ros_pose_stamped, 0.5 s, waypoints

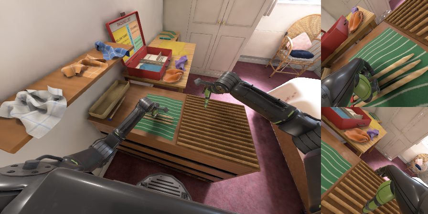R 580 -147 868, 0 0 -100, 100 0 0, 96, tips 15 -12 123, 21 106 124, 4 106 125, -13 107 122, -28 104 102. L 526 141 699, -8 1 -100, -99 7 8, 2, tips 18 -34 106, 18 -58 108, 7 -44 65, -9 -42 58, -22 -42 52. Base. Head 12 50. Camera 98 15 1316, 63 13 -77, 21 -98 0
right_pose: {position: {x: 0.5799, y: -0.1473, z: 0.8679}, orientation: {x: -0.707, y: -0.707, z: 0.001, w: 0.001}}
right_gripper: {position: 0.0960}
right_thumb: {thumb_x: 0.0149, thumb_y: -0.0121, thumb_z: 0.1231}
right_index: {index_x: 0.0211, index_y: 0.1056, index_z: 0.1242}
right_middle: {middle_x: 0.0040, middle_y: 0.1063, middle_z: 0.1253}
right_ring: {ring_x: -0.0125, ring_y: 0.1067, ring_z: 0.1216}
right_little: {little_x: -0.0281, little_y: 0.1044, little_z: 0.1022}
left_pose: {position: {x: 0.5257, y: 0.1410, z: 0.6985}, orientation: {x: 0.683, y: -0.729, z: -0.029, w: 0.025}}
left_gripper: {position: 0.0017}
left_thumb: {thumb_x: 0.0176, thumb_y: -0.0345, thumb_z: 0.1058}
left_index: {index_x: 0.0183, index_y: -0.0580, index_z: 0.1079}
left_middle: {middle_x: 0.0067, middle_y: -0.0444, middle_z: 0.0648}
left_ring: {ring_x: -0.0093, ring_y: -0.0418, ring_z: 0.0578}
left_little: {little_x: -0.0216, little_y: -0.0418, little_z: 0.0522}
base: {forward: 0.0000, left: 0.0000, turn_left: 0.000}
head: {pan: 0.208, tilt: 0.872}

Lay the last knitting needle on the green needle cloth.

right_pose: {position: {x: 0.5801, y: -0.1471, z: 0.8678}, orientation: {x: -0.707, y: -0.707, z: 0.001, w: 0.000}}
left_pose: {position: {x: 0.5258, y: 0.1410, z: 0.6985}, orientation: {x: 0.683, y: -0.729, z: -0.029, w: 0.025}}
left_gripper: {position: 0.0112}
left_thumb: {thumb_x: 0.0172, thumb_y: -0.0285, thumb_z: 0.1065}
left_index: {index_x: 0.0172, index_y: -0.0653, index_z: 0.1077}
left_middle: {middle_x: 0.0068, middle_y: -0.0430, middle_z: 0.0723}
left_ring: {ring_x: -0.0095, ring_y: -0.0407, ring_z: 0.0609}
left_little: {little_x: -0.0216, little_y: -0.0401, little_z: 0.0564}
base: {forward: -0.0002, left: 0.0000, turn_left: 0.000}
head: {pan: 0.206, tilt: 0.872}
